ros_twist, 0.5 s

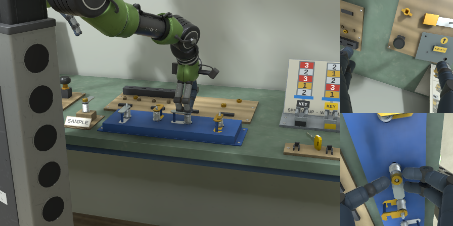R 294 -202 56, -7 -3 -100, -93 -36 7, 18, tips 0 -18 129, 12 17 131, -12 17 130. L 243 296 216, 8 -12 -99, -57 81 -15, 126, tips 0 75 145, 12 -74 147, -12 -74 147. Base. Camera -737 -1037 552, 70 62 -35, 65 -76 -1

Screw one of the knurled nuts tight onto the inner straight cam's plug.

right_twist: {linear: {x: 0.000, y: 0.003, z: 0.001}, angular: {x: 0.00, y: 0.00, z: 1.87}}
right_gripper: {position: 0.018}
right_thumb: {thumb_x: 0.000, thumb_y: 0.000, thumb_z: 0.000}
right_index: {index_x: 0.000, index_y: 0.000, index_z: 0.000}
right_middle: {middle_x: 0.000, middle_y: 0.000, middle_z: 0.000}
left_twist: {linear: {x: 0.000, y: 0.000, z: 0.000}, angular: {x: 0.00, y: 0.00, z: 0.00}}
left_gripper: {position: 0.126}
left_thumb: {thumb_x: 0.000, thumb_y: 0.000, thumb_z: 0.000}
left_index: {index_x: 0.000, index_y: 0.000, index_z: 0.000}
left_middle: {middle_x: 0.000, middle_y: 0.000, middle_z: 0.000}
cmd_vel: {linear: {x: 0.000, y: 0.000}, angular: {z: 0.000}}
